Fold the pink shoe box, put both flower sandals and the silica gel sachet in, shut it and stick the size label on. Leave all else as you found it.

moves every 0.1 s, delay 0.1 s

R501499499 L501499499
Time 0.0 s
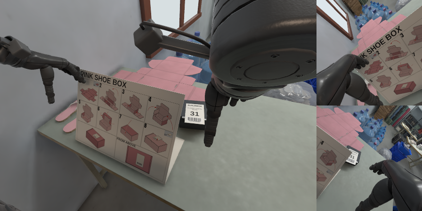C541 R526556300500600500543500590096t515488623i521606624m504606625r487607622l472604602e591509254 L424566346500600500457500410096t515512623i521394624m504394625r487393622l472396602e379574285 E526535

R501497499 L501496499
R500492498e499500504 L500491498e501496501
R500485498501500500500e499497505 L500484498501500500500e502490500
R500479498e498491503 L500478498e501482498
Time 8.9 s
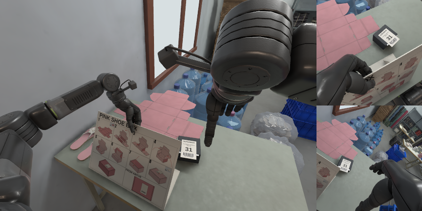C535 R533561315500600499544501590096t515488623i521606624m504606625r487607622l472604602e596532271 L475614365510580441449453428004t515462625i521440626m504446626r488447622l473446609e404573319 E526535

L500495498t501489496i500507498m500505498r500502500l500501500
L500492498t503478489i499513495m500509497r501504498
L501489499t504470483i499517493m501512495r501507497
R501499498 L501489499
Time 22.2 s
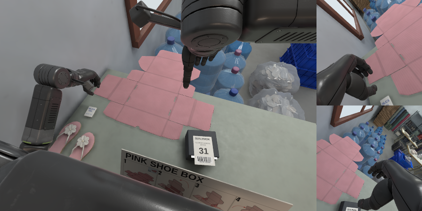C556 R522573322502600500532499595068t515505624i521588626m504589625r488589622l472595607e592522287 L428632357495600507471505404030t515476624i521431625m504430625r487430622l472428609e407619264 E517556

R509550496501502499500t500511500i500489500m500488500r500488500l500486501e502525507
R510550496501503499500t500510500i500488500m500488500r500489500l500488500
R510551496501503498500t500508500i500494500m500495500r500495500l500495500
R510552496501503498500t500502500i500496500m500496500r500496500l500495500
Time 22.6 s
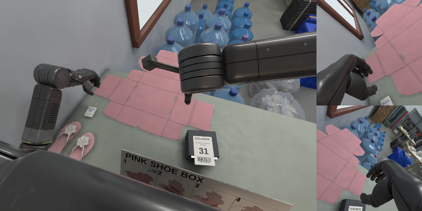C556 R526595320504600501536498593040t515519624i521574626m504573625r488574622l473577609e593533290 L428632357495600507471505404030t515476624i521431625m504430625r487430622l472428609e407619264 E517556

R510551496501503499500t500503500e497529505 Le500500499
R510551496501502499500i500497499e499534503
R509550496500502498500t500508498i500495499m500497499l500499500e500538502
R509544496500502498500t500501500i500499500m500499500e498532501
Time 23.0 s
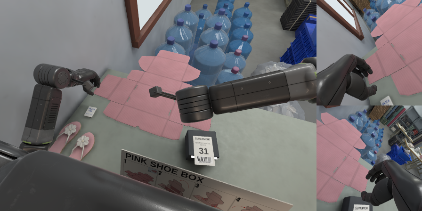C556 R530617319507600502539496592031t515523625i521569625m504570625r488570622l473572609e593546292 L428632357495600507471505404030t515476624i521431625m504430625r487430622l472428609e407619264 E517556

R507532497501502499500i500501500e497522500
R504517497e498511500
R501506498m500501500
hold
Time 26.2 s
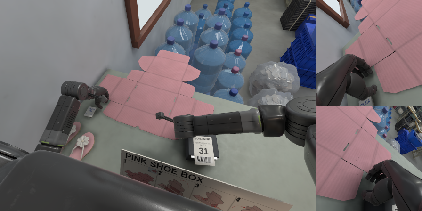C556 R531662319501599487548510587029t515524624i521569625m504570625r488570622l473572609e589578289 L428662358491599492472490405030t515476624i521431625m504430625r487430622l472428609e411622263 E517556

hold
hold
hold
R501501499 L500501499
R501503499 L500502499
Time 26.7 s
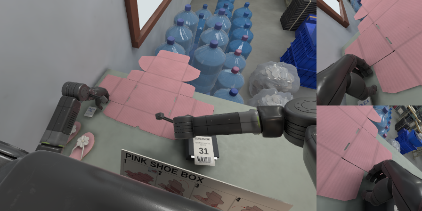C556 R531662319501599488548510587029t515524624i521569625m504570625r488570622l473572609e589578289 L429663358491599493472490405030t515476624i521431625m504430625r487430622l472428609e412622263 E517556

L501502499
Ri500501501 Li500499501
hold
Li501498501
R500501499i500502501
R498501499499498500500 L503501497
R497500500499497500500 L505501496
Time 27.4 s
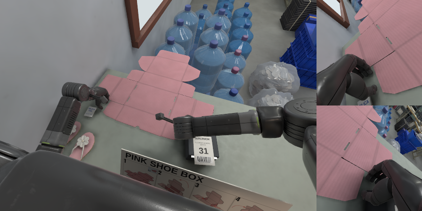C556 R531663319502599488548510587029t515524624i521568626m504570625r488570622l473572609e589579289 L428663358491599493472491404030t515476624i521432625m504430625r487430622l472428609e412622263 E517556

R495500501499495501500i501502500 L508501496i501498500
R495501501500495501500i501502500 L508501496
R497501500500496500500 L506501497i500498500
R498500500 L504500498
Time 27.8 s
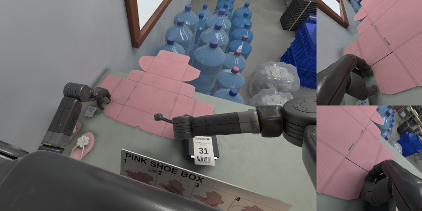C556 R530663320502599488543510590030t515524624i521569625m504570625r488570622l473572609e589578289 L430663357491599493472491404030t515476624i521431625m504430625r487430622l472428609e412623262 E517556

R498496500 L504497498i500498501
R498492500 L504492498i501498501
R497485501 L505486498
R495480501e499488505 L507481497500501500500i502500500
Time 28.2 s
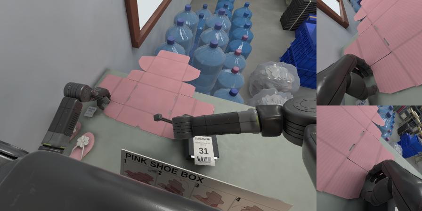C556 R530662319503599487542510590030t515524624i520571626m504570625r488570622l473572609e589578289 L431662356490599493472490404031t515476624i520429626m504430625r487430622l472428609e412623262 E517556

R490475503501496501500e497484507 L511476496501504500500i502501500
R485473505501492500500i502499500 L516473494501508499500
R478472507502487500500 L523473491500513498500i502502499
R473476509502483501500i503499500 L528478489500517498500
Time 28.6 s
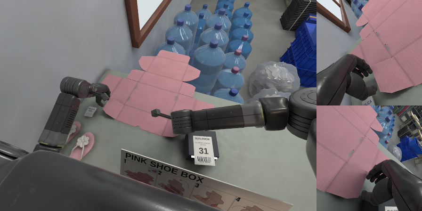C556 R527652321504599488538509592030t515524624i519570626m504570625r488570622l473572609e588572292 L433652356489599495468492406031t515476624i520429626m504430625r487430622l472428609e410621264 E517556

R467488511501480502500i503500500 L533491487500520499500
R464503512500478501500e480496508 L536504486499521499500e502501500
R462517511498478501500e475504508 L538519484497521499500i503499501e506504498
R463531508497479501500i504506503e475513505 L537532483496521500500
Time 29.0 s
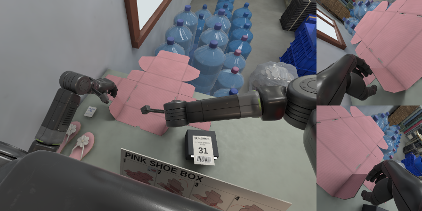C556 R516644328507600495515504599028t515524624i520565623m504570625r488570622l473572609e582566296 L445644354490600502446497416029t515476624i520433623m504430625r487430622l472428609e408620267 E517556

R470543505496481500500 L529544485494519502500i503496504
R480549504495484498500i502506504 L518551489494516504500i502495505
R483525510499488500500e488519497 L514534496498511501500
R490516504500492500500e495519495 L511517496500508500500
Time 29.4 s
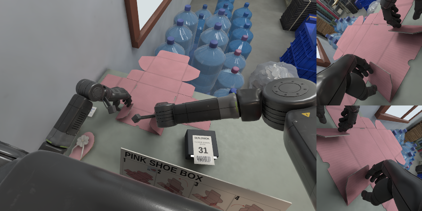C556 R503656331508600494488507599030t515524624i523570626m504570625r488570622l473572609e573572296 L458656348491600501426494433030t515476624i523431626m504430625r487430622l472428609e411621265 E517556

R497509500500496500500e499515495 L508507496
Ri500501500e500506498 L504503496i500497500
Ri500502500 L502503497i500496500
Li500495500
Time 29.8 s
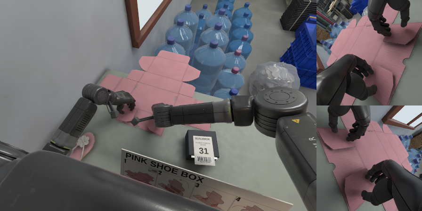C556 R501660333508600495480506598031t515524624i523571626m504570625r488570622l473572609e572577295 L461660348491600502421495439029t515476624i523433626m504430625r487430622l472428609e412622265 E517556

R500503498499500500500i499500500 L501503499499501501500i499495501
R501502498 Li499494501
Ri499500500
R502500498i499500500 L500500499500499500500i499493501
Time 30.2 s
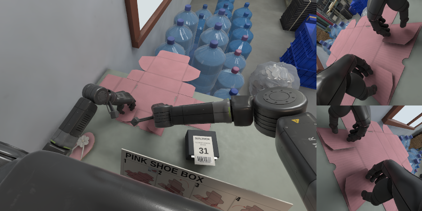C556 R500660333508600495480506598031t515524624i522571626m504570625r488570622l473572609e572577295 L461660347491600502421494439029t515476624i521433625m504430625r487430622l472428609e412622265 E517556

R502490498502502500500 L499489499501498499500
R503476497505504501500i499499500 L498476500503496497500i500493501
R505461497507506501500e509482503 L497461501505494495500i500497501
R508455498508508501500i500499500e510478504 L495455502505492494500i500499501
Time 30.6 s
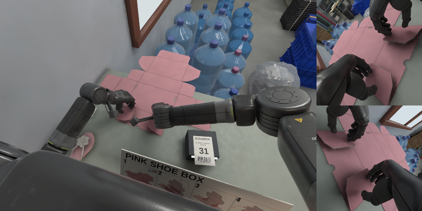C556 R501656331507600498483503598030t515524624i521570626m504570625r488570622l473572609e574576295 L461656347494600504422497437032t515476624i520427626m504430625r487430622l472428609e411621263 E517556

R517462504506509502500e515482501 L491461513504491494500i500503500
R528474511503511502500e521487497 L487474526501490495500i500505499
R539485518501512503500e527490493 L484484539499488497500
R545492522500513503500e530493490 L483491546498487498500
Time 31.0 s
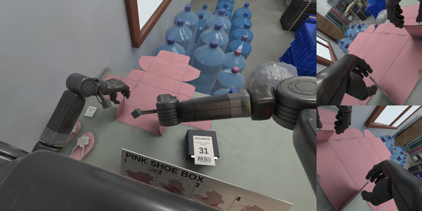C556 R509640335505600506498494600030t515524624i521569626m504570625r488570622l473572609e584567295 L456640355502600508433507426031t515476624i521429626m504430625r487430622l472428609e411620270 E517556

R547498523499513503500e528496489 L484497548497487499500
R545500525498512502500e521496491 L485500548497487500500
R541506527497511501500e514499493 L489506546497488501500
R537511529496511501500e506503496 L493512545497489503500
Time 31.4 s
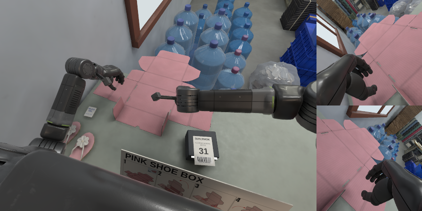C556 R526639344502600504514496599030t515524624i521569626m504570625r488570622l473572609e592566291 L449639372502600504446505416031t515476624i521430626m504430625r487430622l472428609e414618281 E517556

R535518531495511500500e499506499 L497518546497490504500
R532522532494510499500e490509503 L500521545497491505500
R532524533494509499500e484513505 L501524546497490506500
R531523533494509499500e481514504 L501524545497490506500
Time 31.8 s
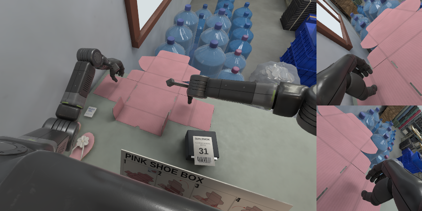C556 R540647357502600496529503595030t515524624i521569626m504570625r488570622l473572609e592568290 L447647392497600498459498409031t515476624i521430626m504430625r487430622l472428609e423613297 E517556

R526520527495508499500e478512506 L502520537497492505500
R519515520497506500500 L501515528498494504500
R511507510499504500500 L501507515
L501501504
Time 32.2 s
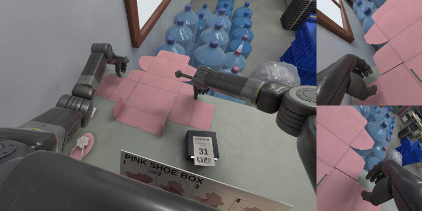C557 R551656368502599487540511591030t515524624i521569626m504570625r488570622l473572609e583573292 L447656407492599492471490405031t515476624i521430626m504430625r487430622l472428609e434603311 E517556

R501498499
hold
hold
R500503499 L501503499
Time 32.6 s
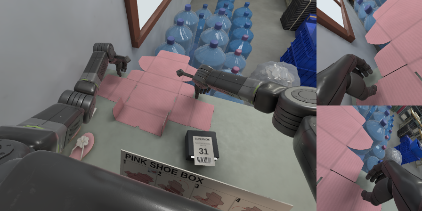C556 R552656370502599487542511590030t515524624i521569626m504570625r488570622l473572609e583574292 L447656409491599492472490405031t515476624i521430626m504430625r487430622l472428609e435602313 E517556

R499508500 L502507499
R499512500 L503511498
R499512500 L503512498
R499511500 L503511499
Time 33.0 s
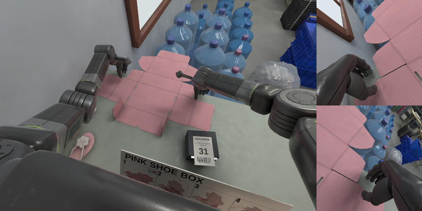C557 R552659370502599487542511590030t515524624i521569626m504570625r488570622l473572609e581576292 L447659409491599492472490405031t515476624i521430626m504430625r487430622l472428609e436602313 E517556

R499509500 L503508499
R498504500 L505504498
R495501500 L506501496
R493500501 L507501495i501499500
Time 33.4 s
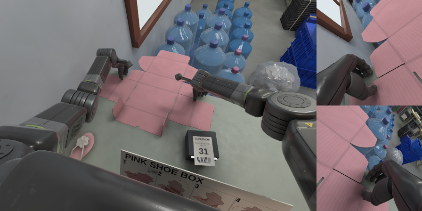C556 R551663371502599488542511590029t515524624i521568625m504570625r488570622l473572609e578579292 L448663409491599493472491405030t515476624i520431625m504430625r487430622l472428609e438601314 E517556

R494500501 L507501495
R496500500i501502500
R499500499 L503501496
R502500498500499500500 L506500494
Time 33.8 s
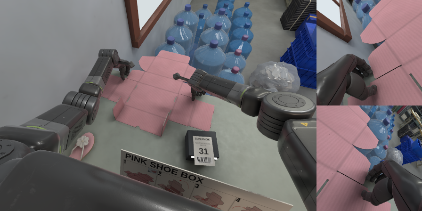C556 R549663371502599488542510590029t515524624i520568625m504570625r488570622l473572609e576579293 L450663409491599493472491404030t515476624i521432625m504430625r487430622l472428609e438603313 E517556

R507499496500498500500 L510500491499499500500
R514499494 L516500487499498500500i502499501
R519499493500497501500i501502501e519495496 L521500483499498500500
R521499492500497501500 L522500482499498500500
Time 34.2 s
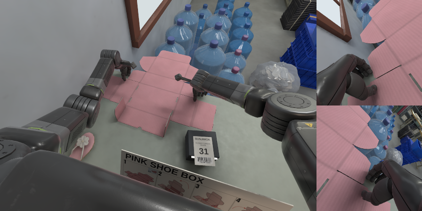C556 R553663370503599488541510591030t515524624i521569625m504570625r488570622l473572609e579579292 L453663406490599493474491404031t515476624i520430625m504430625r487430622l472428609e439605310 E517556

R520499492500497501500 L521501482499498500500
R519500493500497501500 L520501483
R519500493500497500500 L520501483500499499500i501501500
R516500493 L519501485499498499500
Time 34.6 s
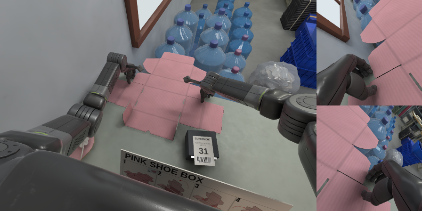C556 R562663368503599488537510592030t515524624i521569626m504570625r488570622l473572609e589577289 L461662400490599493477491403031t515476624i521430626m504430625r487430622l472428609e440612304 E517556

R512500494500498501500 L515501488
R507500497i501501500 L510501492499500500500i501501499
hold
hold
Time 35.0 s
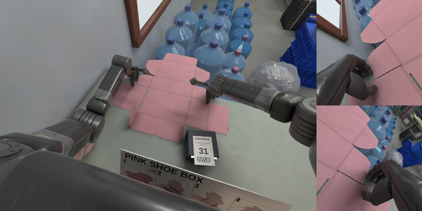C556 R567663366503599488535510593030t515524624i521569626m504570625r488570622l473572609e593576287 L465663396491599492479491403030t515476624i521431626m504430625r487430622l472428609e441614302 E517556

hold
R498495499 L504496497
R498491499 L505491497
R496484501 L506485498i501500501
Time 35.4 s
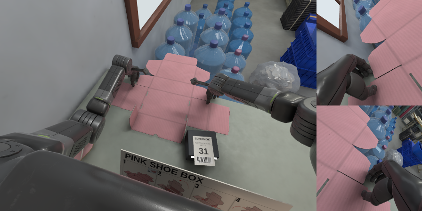C556 R567662366503599488535510593030t515524624i521570626m504570625r488570622l473572609e593576287 L466662396491599492479490403030t515476624i521431625m504430625r487430622l472428609e441614302 E517556

R493479501500499500500e501487504 L508480497
R488474502501496500500e501484505 L512475496501504499500
R483472503501491500500 L517472494501508499500
R476472506502486501500 L523473492501513499500i502500500
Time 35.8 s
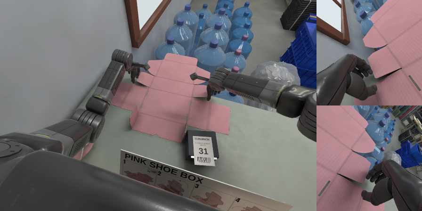C556 R565654367505599488533510594030t515524624i520570626m504570625r488570622l473572609e594571288 L468654396490599493477491403030t515476624i520431626m504430625r487430622l472428609e441613302 E517556

R471476508502482501500i502500500 L529478490501518498500
R465490508501480501500 L534491489500520498500
R462504509500479501500 L537505488499521499500
R460518508499479501500i503503501e475511510 L538520486498521500500i503497501
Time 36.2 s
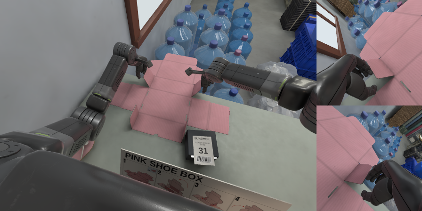C556 R555644373507600494510506599028t515524624i520566624m504570625r488570622l473572609e593567291 L479644395491600500455496411028t515476624i520435624m504430625r487430622l472428609e441612305 E517556

R461532507497480501500i503505502e470517508 L536533485496520501500i503494502
R470544504496482500500i503507503 L527545487495518503500i503492503
R482550503495485498500i501504503 L517552491495515504500
R484530508499488500500 L516534498499512501500i500497501
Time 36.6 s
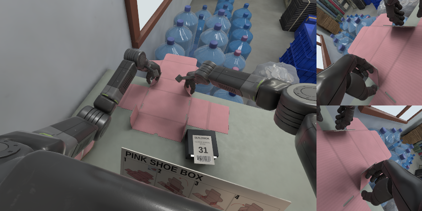C556 R542655376508600494483507598031t515524624i523571625m504570625r488570622l473572609e583572294 L493654390491600500433494426031t515476624i524430626m504430625r487430622l472428609e446612305 E517556

R489516503500492500500i500501501 L512515497500508500500i500498501
R495507498501496500500 L506506495500504500500
Ri499501501 L503503494i499498501
Ri499501500 Li499498500
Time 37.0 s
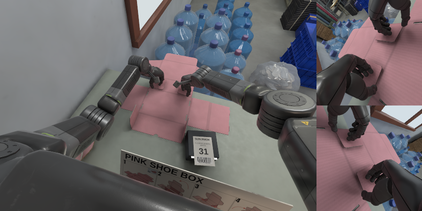C556 R538660377509600496473507596030t515524624i522570626m504570625r488570622l473572609e575578293 L497660389491600501426494433031t515476624i523430626m504430625r487430622l472428609e448612305 E517556

hold
Li500498500
Li500498500
Ri500501500
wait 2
R501500497 L499500498500500501500
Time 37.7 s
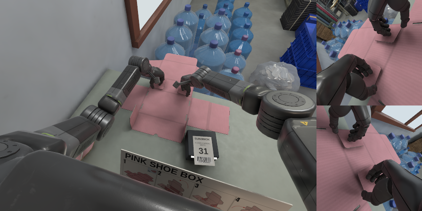C556 R537660377508600496473506596030t515524624i521570625m504570625r488570622l473572609e575578293 L497660389491600501426494433030t515476624i521431625m504430625r487430622l472428609e449612305 E517556

R501489497501502500500i501500500 L498490497501498499500
R502475496504504501500 L497476497503496497500i500498501
R504460495508506501500i500499500e530474498 L496460497505494495500
R506454490508508502500 L492454495506493494500
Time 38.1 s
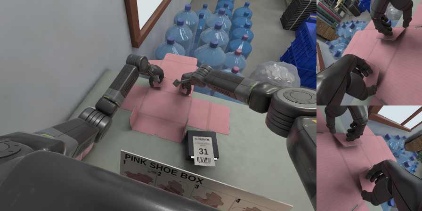C557 R538654376507600499477502597030t515524624i522570625m504570625r488570622l473572609e579575292 L496654388494600504428499431031t515476624i521429626m504430625r487430622l472428609e447613302 E517556

R511461482506509502500 L482461491505491495500i500501499
R517472473504510503500 L472472486502490496500i500502499
R523484464502511503500 L463484482500489497500
R526490458501512503500e538496476 L456490479499488497500e477511476
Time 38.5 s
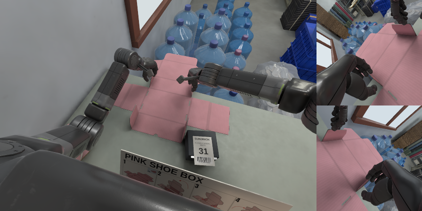C556 R543640368505600508490493599030t515524624i521570625m504570625r488570622l473572609e594567289 L488640385500600510438508422031t515476624i521430625m504430625r487430622l472428609e439617297 E517556

R528494455499513502500e535497475 L453494478498487498500
R529496455499512502500e533498473 L453495479498488498500
R530501458498511502500 L454499482498489499500
R532506462497511501500 L454504486497489500500
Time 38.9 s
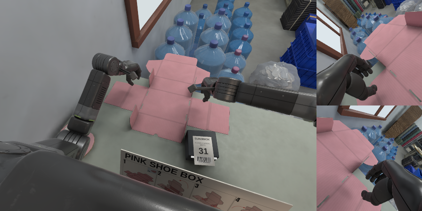C556 R554637351502600508508492599030t515524624i521570625m504570625r488570622l473572609e610566278 L468638376502600508453508412030t515476624i521430625m504430625r487430622l472428609e429621287 E517556

R534513468495510500500 L455512492496490502500
R536518472495509500500e519502476 L455517497496491503500
R538521474495508500500e516503477 L456520499496492504500
R539523475494508499500e515503477 L455522500496492504500
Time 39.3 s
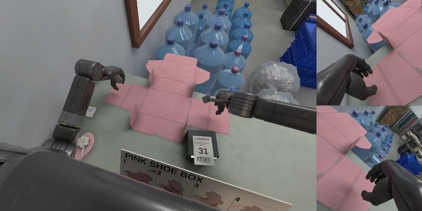C556 R571644336502600501524499597030t515524624i521570625m504570625r488570622l473572609e622567265 L446645373498600502468501405030t515476624i521430625m504430625r487430622l472428609e419621279 E517556

R538523475494508499500e512504479 L456523501497492504500
R537523476494507499500e511503480 L456523501497493504500
R532519480496506499500e509502483 L463519500497494504500
R525515484497505499500 L471514501498495503500
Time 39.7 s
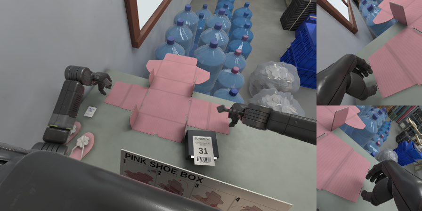C556 R585653328503600493533505594030t515524624i521570625m504570625r488570622l473572609e626569258 L430653373494600497477496403030t515476624i521430625m504430625r487430622l472428609e415620277 E517556

R514508491498503499500 L484508500499497502500
R505502497
hold
L500499499500500500500
R500499499
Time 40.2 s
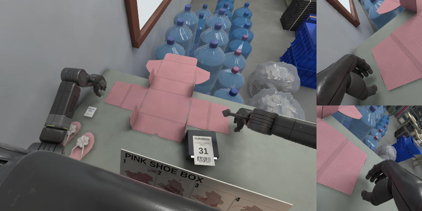C556 R590656324504600491536507593030t515524624i521570625m504570625r488570622l473572609e627569254 L424656374492600495480494402030t515476624i521430625m504430625r487430622l472428609e413619277 E517556

hold
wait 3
R500503500 L500503499
R500508501 L501507499
R499512501 L502512499
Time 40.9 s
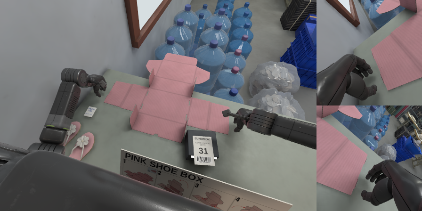C556 R590657325504599491536507593030t515524624i521570625m504570625r488570622l473572609e627569254 L424657373492600495480494402030t515476624i521430625m504430625r487430622l472428609e413620276 E517556

R499513501 L503513499
R499511501 L503512498
R499509500 L503509498
R497505501 L503505498
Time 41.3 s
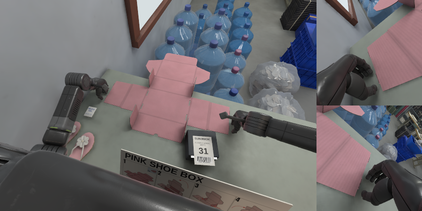C556 R590662325504599491536507593030t515524624i521570625m504570625r488570622l473572609e626572256 L425663373492600495480494402030t515476624i521430625m504430625r487430622l472428609e415621275 E517556

R495501501 L505501498
R494500501 L507501497
R494500501 L507501497
R496500501 L505501498
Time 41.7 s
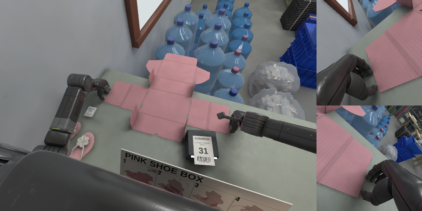C556 R588663326504600491536507593030t515524624i521569625m504570625r488570622l473572609e625574257 L427663373492600496480494402030t515476624i521431625m504430625r487430622l472428609e416621275 E517556

L503500498i501499501
R498496500 L503497498
R498492500 L503493498
R497486501 L504486499
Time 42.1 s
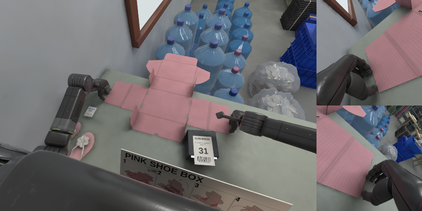C556 R587662326504599491537507593030t515524624i520570625m504570625r488570622l473572609e624574257 L427663372492600495481494402031t515476624i521430626m504430625r487430622l472428609e416621275 E517556

R495481501i501500500e503487502 L505481499
R492476502 L509476498
R488473503i502500500 L513473496
R482470505 L519471494
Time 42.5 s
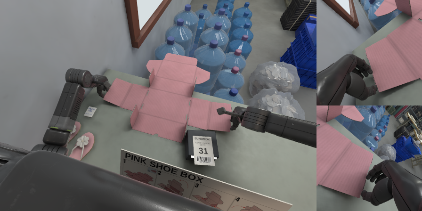C556 R586655326505599491537507593030t515524624i520570625m504570625r488570622l473572609e625570258 L429655372491600496481494402031t515476624i520430626m504430625r487430622l472428609e415621276 E517556

R476469507 L524471492i502500500
R469473509500498501500i503499500 L531475490
R463479510e486494524 L537480489
R459491510501496501500e482500526 L541492487500504499500i503501500
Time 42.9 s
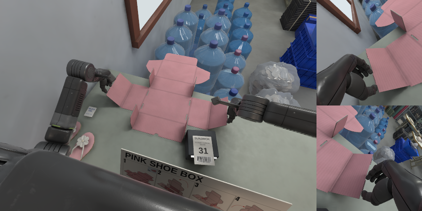C556 R577642330505600492537506593030t515524624i520568625m504570625r488570622l473572609e624566262 L438642370491600497482495402030t515476624i520430626m504430625r487430622l472428609e416621278 E517556

R458500510502494500500e480506525 L542501486501506499500
R464498507500491500500i502502501e484503519 L536499487500508499500
R473490505498490500500e490496513 L527492490498509500500
R487478504499492500500i500501501e499487505 L514479496498509500500i501500500
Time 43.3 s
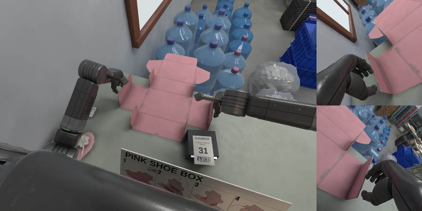C556 R561639334506600495528503596030t515524624i523569625m504570625r488570622l473572609e617566272 L453639365492600500473498404030t515476624i523431625m504430625r487430622l472428609e422623278 E517556

R497471501500494500500i499500500e505482499 L503470499499507500500i499500500
R501479498i498500500 L499478499i498500500
hold
R501498499 L500498499i499500500
